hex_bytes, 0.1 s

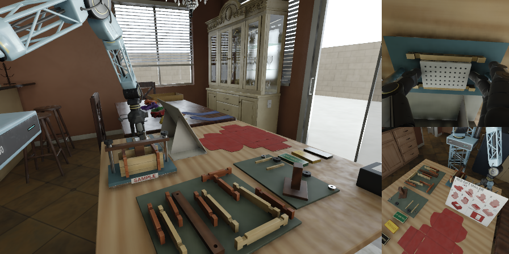R -312 383 1072, 6 100 1, -39 1 92, 112, tips 0 -69 176, 30 105 171, 0 66 178, -30 105 171. Base. Camera 439, -1 29 96, 100 4 0

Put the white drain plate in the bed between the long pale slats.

8008048218008008005C4800800800800800800800800800800800800800800800
